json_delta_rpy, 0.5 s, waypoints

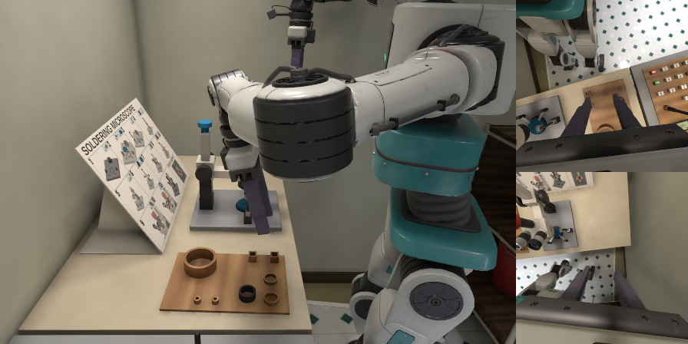R 389 -259 318, 0 1 -100, 8 -100 -1, 58. L 324 247 153, -26 -4 -96, -20 98 1, 52. Base. Camera 164 805 535, 27 -86 -43, -95 -32 3

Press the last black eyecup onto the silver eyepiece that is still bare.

{"right": {"position": {"x": 0.1, "y": -0.2, "z": 0.2}, "rotation": {"roll": -0.1, "pitch": 0.0, "yaw": 0.0}}, "left": {"position": {"x": 24.2, "y": 66.6, "z": -97.2}, "rotation": {"roll": -1.6, "pitch": 6.4, "yaw": -1.5}}}
